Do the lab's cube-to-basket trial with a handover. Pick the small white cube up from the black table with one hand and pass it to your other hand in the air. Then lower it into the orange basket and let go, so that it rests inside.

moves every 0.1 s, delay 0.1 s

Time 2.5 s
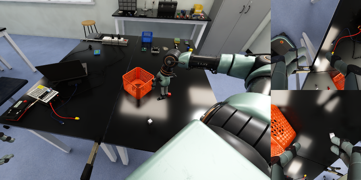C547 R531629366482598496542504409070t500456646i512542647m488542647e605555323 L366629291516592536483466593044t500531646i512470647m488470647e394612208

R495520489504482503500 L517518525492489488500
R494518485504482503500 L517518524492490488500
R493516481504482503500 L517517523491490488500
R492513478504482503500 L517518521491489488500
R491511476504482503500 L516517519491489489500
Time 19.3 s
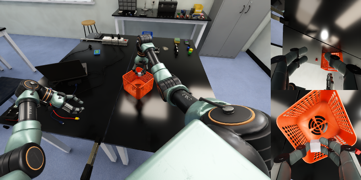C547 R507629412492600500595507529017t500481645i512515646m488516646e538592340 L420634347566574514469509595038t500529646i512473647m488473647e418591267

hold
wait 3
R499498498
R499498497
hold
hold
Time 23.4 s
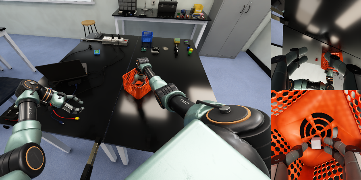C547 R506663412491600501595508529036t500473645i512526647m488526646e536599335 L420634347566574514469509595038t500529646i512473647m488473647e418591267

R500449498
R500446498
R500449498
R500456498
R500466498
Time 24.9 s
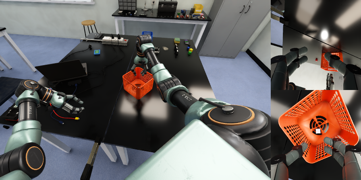C547 R506628412491600501595508529036t500473645i512526647m488526646e538593339 L420634347566574514469509595038t500529646i512473647m488473647e418591267

done
